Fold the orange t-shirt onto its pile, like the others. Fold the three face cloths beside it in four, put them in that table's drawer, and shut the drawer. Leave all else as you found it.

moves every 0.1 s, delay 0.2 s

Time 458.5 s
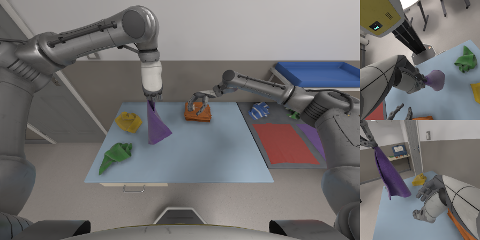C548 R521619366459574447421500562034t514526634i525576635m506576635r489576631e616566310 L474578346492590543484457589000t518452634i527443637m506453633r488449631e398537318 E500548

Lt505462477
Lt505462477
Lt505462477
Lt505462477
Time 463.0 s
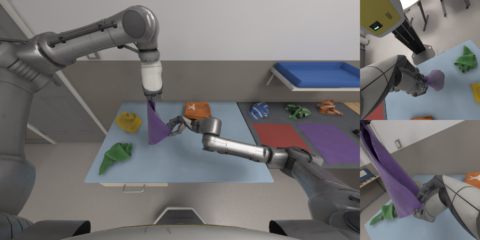C548 R488633343422559479474500597029t515528634i525574635m506574636r489574631e613612288 L474578346492590543484457589000t518452634i527443637m506453633r488449631e398537319 E500548

Ri500496500m500494499r500496500 Lt505462477
Rt501505500i500494500m500494500r500496500 Lt505462477
Rt501506500i500493500m500494500r500496500 Lt505462477
Rm500495500r500496500 Lt505462477
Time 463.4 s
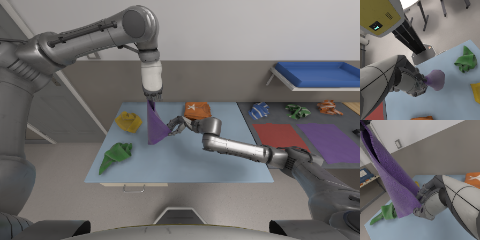C548 R488633343422559479474500597020t515532635i525570636m506567635r489569631e613612288 L474578346492590543484457589000t518452634i527443637m506453633r488449631e398537319 E500548

Rt501505500i499493500m500494500r500496500 Lt505462477
Rt501505500i499493500m500494500r500496500 Lt505462477
Rt501505500i500493500m500495500r500496500 Lt505462477
Rt501505500i500493499m500494500r500496500 Lt505462477
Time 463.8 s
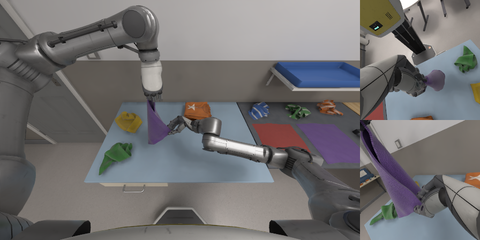C548 R488633343422559479474500597006t517538635i525562636m506560636r489564631e613612288 L474578346492590543484457589000t518452634i527443637m506453633r488449631e398537319 E500548

Rt501507499i500492498m500494499r500496500 Lt505462477
Rt501504499i499495499m500498499r500495500 Lt505462477
Rt502520493i497488496m500494496r500493500 Lt505462477
Rt504535485i495480492m499489494r500493500 Lt505462477
